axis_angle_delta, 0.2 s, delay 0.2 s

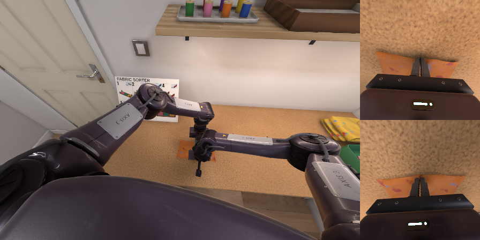R 383 -16 16, 21 4 -98, -18 98 1, 4. L 483 0 15, -17 -3 -99, 18 -98 0, 3. Base. Camera 126 19 730, 57 15 -81, 26 -97 0

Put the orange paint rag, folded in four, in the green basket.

right position: -0.1 -0.3 0.6; rotation: -1.00 0.00 0.04 0.5; gripper: 0.0
left position: 0.0 -0.1 0.7; rotation: -0.93 0.23 -0.29 0.1; gripper: 0.0
base: 0.0 0.0 0.0
